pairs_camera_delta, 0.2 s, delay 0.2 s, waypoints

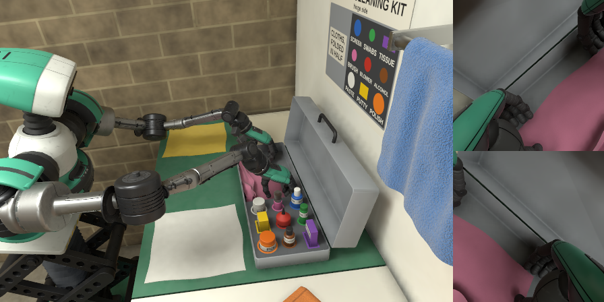R 163 133 1021, 8 82 57, 97 -19 13, 40, tips 15 19 124, 21 74 126, 4 74 125, -12 75 121, -28 77 109. L 132 32 1182, 8 85 52, -100 4 8, 40, tips 15 -19 124, 21 -74 125, 3 -75 125, -12 -75 121, -28 -77 109. Base. Camera 707, -10 -83 -55

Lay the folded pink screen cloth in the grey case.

R: position x=+0 y=-2 z=+3 rotation rx=+0.3 ry=+0.1 rz=-0.1 grip=+1 thumb thumb_x=+0 thumb_y=+0 thumb_z=+0 index index_x=+0 index_y=+0 index_z=+0 middle middle_x=+0 middle_y=+0 middle_z=+0 ring ring_x=+0 ring_y=+0 ring_z=+0 little little_x=-2 little_y=-1 little_z=+0 | L: position x=+0 y=+5 z=+3 rotation rx=+0.1 ry=-0.2 rz=+0.2 grip=-1 thumb thumb_x=+0 thumb_y=+0 thumb_z=+0 index index_x=+1 index_y=-2 index_z=+1 middle middle_x=+0 middle_y=+0 middle_z=+0 ring ring_x=+0 ring_y=+0 ring_z=+0 little little_x=+0 little_y=+0 little_z=+0 | base forward=+0 left=+0 turn_left=+0.0
